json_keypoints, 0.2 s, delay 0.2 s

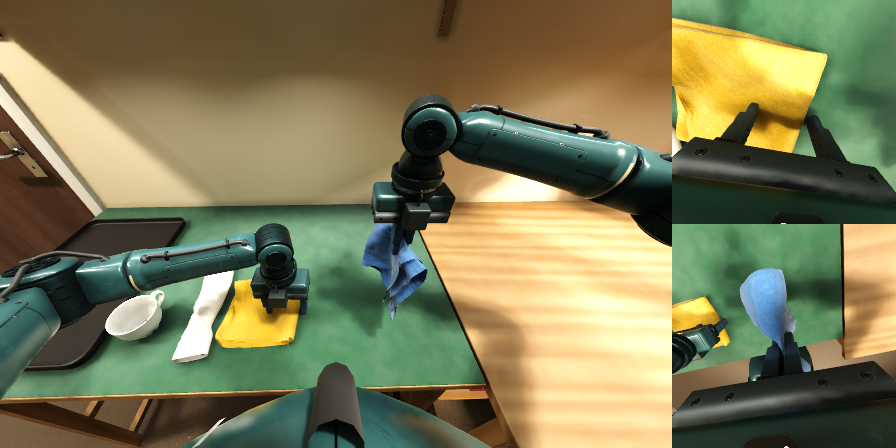R 406 -113 1013, -1 0 -100, 0 -100 0, 4. L 402 115 813, 0 3 -100, -1 -100 -3, 70. Base. Head 0 40. Camera 114 0 1311, 77 0 -64, 0 -100 0
{"right": {"points": [406.4, -113.2, 1133.0, 405.7, -101.5, 1013.0, 405.6, -125.3, 1013.0]}, "left": {"points": [401.4, 111.6, 933.2, 401.3, 70.1, 812.0, 402.6, 159.7, 814.5]}, "base": [0.0, 0.0, 0.000], "head": [0.000, 0.697]}

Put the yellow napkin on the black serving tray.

{"right": {"points": [406.7, -113.1, 1132.9, 405.9, -103.3, 1012.8, 405.8, -123.3, 1012.9]}, "left": {"points": [401.4, 116.4, 931.3, 401.5, 82.1, 810.0, 402.4, 159.2, 812.8]}, "base": [0.0, -0.1, 0.000]}
